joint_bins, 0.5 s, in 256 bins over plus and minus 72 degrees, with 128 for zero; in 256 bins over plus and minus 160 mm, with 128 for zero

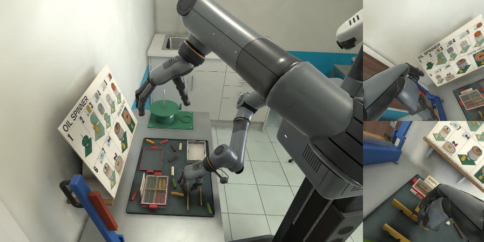R joints 1 51 -57 124 -20 -70 85, 428 -163 56, 14 -2 -99, 98 -17 14, 16, tips 16 31 123, 25 63 125, 6 63 124, -13 40 67. L joints 119 42 -76 79 -92 88 -116, 534 -76 538, 0 0 -100, -100 0 0, 96, tips 17 13 122, 29 -106 123, 6 -107 125, -18 -107 121. Torso joints 757. Camera 592 439 859, -16 -79 -59, -98 18 3

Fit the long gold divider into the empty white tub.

127 125 126 121 124 131 130 41 128 128 128 128 128 128 128 128 128 128 128 128 128 128 128 128 128 128 128 255 128 128 128 128 128 128 128 128 128 128 128 128 128
